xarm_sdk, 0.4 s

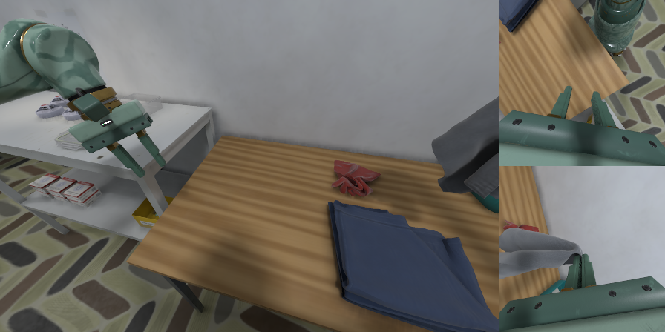R 455 -498 1286, 92 1 -39, 39 -9 92, 3. L 480 213 1033, -8 -33 -94, -43 86 -27, 37. Base. Head 0 40. Camera 204 0 1262, 77 0 -64, 0 -100 0
right.set_servo_cartesian([454.7, -498.1, 1285.6, 113.0, -4.8, 88.4])
right.set_gripper_position(21)
left.set_servo_cartesian([479.7, 213.5, 1032.7, -164.2, -12.2, -156.9])
left.set_gripper_position(285)
base.move(0.0, 0.0, 0.0)
head.move(-0.1, 40.0)

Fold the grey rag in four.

right.set_servo_cartesian([455.2, -497.1, 1285.3, 113.0, -4.8, 88.5])
right.set_gripper_position(23)
left.set_servo_cartesian([479.7, 213.4, 1032.7, -164.1, -12.3, -157.0])
head.move(-0.3, 40.0)
